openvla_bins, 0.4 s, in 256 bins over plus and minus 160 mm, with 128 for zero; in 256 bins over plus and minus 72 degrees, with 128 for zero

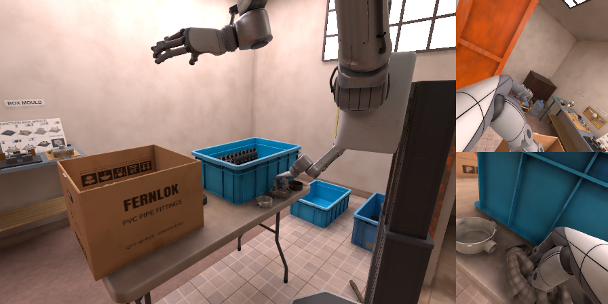R 297 243 1334, -15 99 7, -80 -16 58, 0, tips 16 38 135, 28 52 135, 6 53 135, -11 47 60. L -148 -274 645, -72 21 66, 65 -12 75, 104, tips 9 10 133, 25 -112 135, 7 -113 135, -11 -113 131. Base. Camera 612, -1 -96 -26

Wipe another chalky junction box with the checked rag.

143 125 134 128 128 128 0 128 128 129 128 128 128 128 128 128 128 128 128 127 128 128 128 128 128 255 128 128 128 128 128 128 128 128 128 128 128 128 128 128 128
